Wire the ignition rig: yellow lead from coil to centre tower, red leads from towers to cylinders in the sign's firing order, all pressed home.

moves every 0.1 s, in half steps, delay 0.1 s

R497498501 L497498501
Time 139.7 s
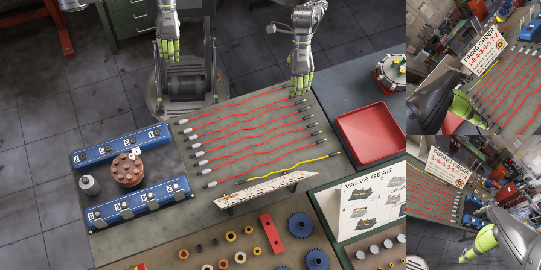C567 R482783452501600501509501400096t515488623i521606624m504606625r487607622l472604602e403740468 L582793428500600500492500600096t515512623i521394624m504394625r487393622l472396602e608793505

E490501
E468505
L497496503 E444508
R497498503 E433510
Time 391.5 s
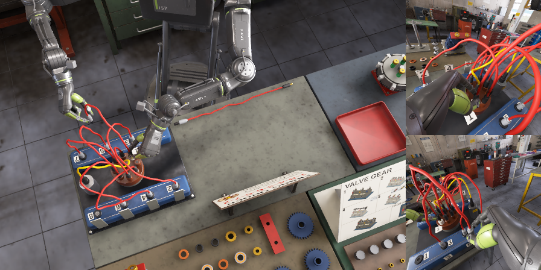C567 R405817398565571472461500408004t515533624i515560627m507545563r489543556l478542551e351788504 L445824368429570491488500599003t515466623i516443625m507455562r490457556l478459551e540803439

L505540513t502472487i505528486
L500540508t503469486i507532483
L496540501t503467484i507536480
L501540496
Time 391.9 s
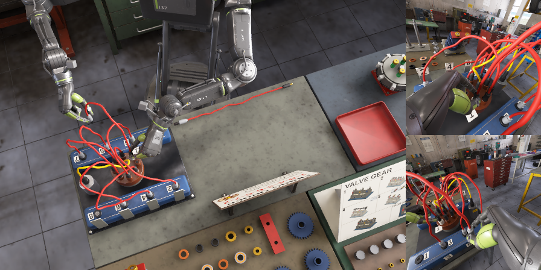C567 R405817399565571472461500408004t515533624i515560627m507545563r489543556l478542551e351788504 L445826369428568490487502599001t518465623i517442626m507455562r490457556l478459551e541805440

R502498500 L508534498
L513534503
L514534507
L510534508
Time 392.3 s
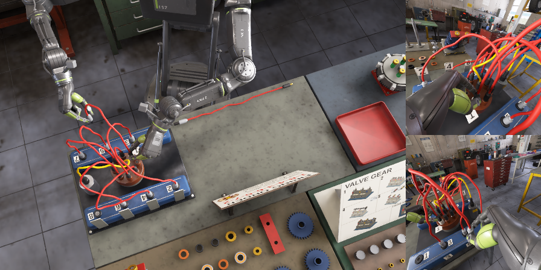C567 R405817399565571472461500408004t515533624i515560627m507545563r489543556l478542551e351788504 L445827368428568491488501599001t519465623i517443625m507455562r490457556l478459551e541805440

L504530509
L501514506
L498498502
L498496502
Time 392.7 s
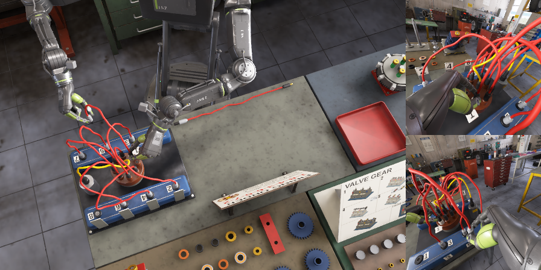C567 R405817398565571472461500408004t515533624i515560627m507545563r489543556l478542551e351788504 L445827369428569490488501599001t519465623i517442626m507455562r490457556l478459551e541805440

hold
hold
hold
Lt501482493i503519492
Lt500501500i500501500
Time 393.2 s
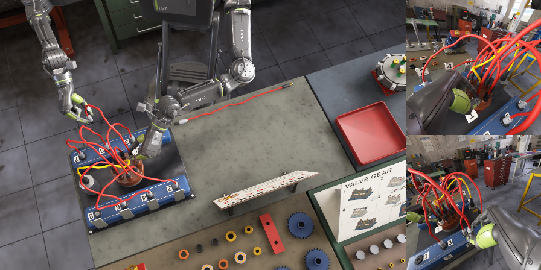C567 R405817398565571472461500408004t515533624i515560627m507545563r489543556l478542551e351788504 L445826368429570491487500599001t517465623i516442626m507455562r490457556l478459551e540804440

Lt500502500i500498500
Lt500504500i500496500
Lt500505500i500494499m500500502r500501502l500501501
Lt499505500i499495499m500501507r500502504l501503503
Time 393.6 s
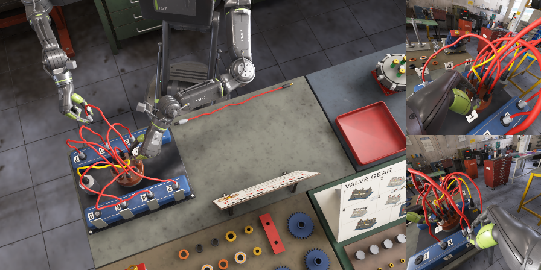C567 R405817398565571472461500408004t515533624i515560627m507545563r489543556l478542551e351788504 L445826369429570491488500599006t517468623i516439626m507455562r490457556l478459551e540804440

Lt499502501m500501505r500501503l500502505
Li499499500m500502505r500501506
L502496502m500500505l500500502
L502494500r500501505l500499503
